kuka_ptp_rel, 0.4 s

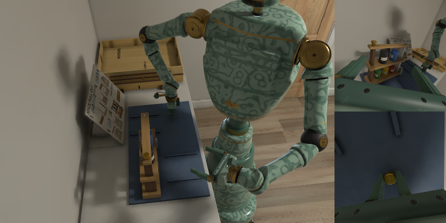R joints 0 70 -81 109 24 -46 -36, 71 -369 50, 0 0 -100, -81 -58 0, 26. L joints 32 24 -42 76 -78 71 -110, 454 19 330, 0 -99 -11, -100 0 -1, 110. Torso joints 531. Base. Camera 1071 305 1250, -58 -41 -70, -55 84 -3

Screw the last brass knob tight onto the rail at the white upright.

R: PTP_REL {A1 5.90, A2 9.13, A3 1.17, A4 16.40, A5 11.25, A6 -10.33, A7 -8.91}
R: GRIP(0.0)
L: PTP_REL {A1 0.04, A2 -0.04, A3 -0.01, A4 -0.08, A5 -0.01, A6 0.02, A7 -0.02}
